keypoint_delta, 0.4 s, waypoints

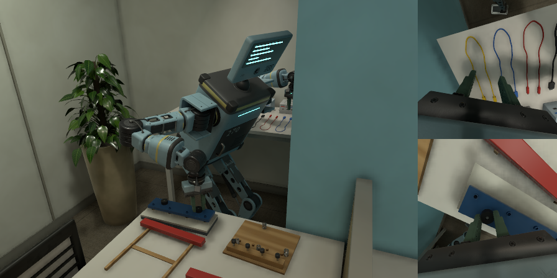R -76 736 1068, 0 100 0, -95 0 -31, 27. L 503 616 1927, 0 100 1, -61 -1 79, 50. Base. Camera 1547, -2 38 92, 100 5 0

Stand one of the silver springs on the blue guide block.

R500498500511500503489500498 B500500500
